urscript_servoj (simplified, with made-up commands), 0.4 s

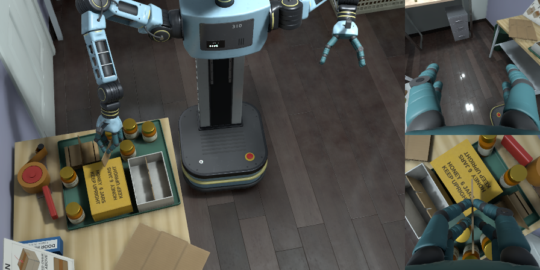R joints -3 132 -23 121 -87 33 -33, 441 -461 931, 41 -18 -90, -40 -92 1, 0, tips 19 -7 130, 19 7 131, -19 7 131, -19 -7 131. L joints 103 134 -59 144 -63 65 -91, 329 368 1146, 80 -18 -57, -25 -97 -4, 112, tips 19 66 131, 19 -66 131, -19 -66 131, -19 66 131. Torso joints 645. Base. Camera 1488 -185 2547, -55 3 -84, 10 99 -3
right: servoj([-0.0500, 2.3050, -0.3937, 2.1049, -1.5264, 0.5714, -0.5804])
right: rq_move(255)
right: set_thumb([0.019, -0.007, 0.130])
right: set_index([0.019, 0.007, 0.131])
right: set_middle([-0.019, 0.007, 0.131])
right: set_ring([-0.019, -0.007, 0.131])
left: servoj([1.7946, 2.3437, -1.0384, 2.5100, -1.0995, 1.1297, -1.5904])
left: rq_move(0)
left: set_thumb([0.019, 0.066, 0.131])
left: set_index([0.019, -0.066, 0.131])
left: set_middle([-0.019, -0.066, 0.131])
left: set_ring([-0.019, 0.066, 0.131])
set_torso([0.645])
set_base([0.000, 0.000, 0.0000])

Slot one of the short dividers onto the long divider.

right: servoj([-0.4260, 2.3501, 0.0602, 2.0066, -1.6131, 0.8386, 0.0238])
right: set_thumb([0.019, 0.002, 0.126])
right: set_index([0.019, -0.007, 0.124])
right: set_middle([-0.019, -0.007, 0.124])
right: set_ring([-0.019, 0.008, 0.123])
left: servoj([1.7952, 2.3446, -1.0416, 2.5098, -1.0990, 1.1286, -1.5928])
set_base([0.000, 0.000, -0.0003])
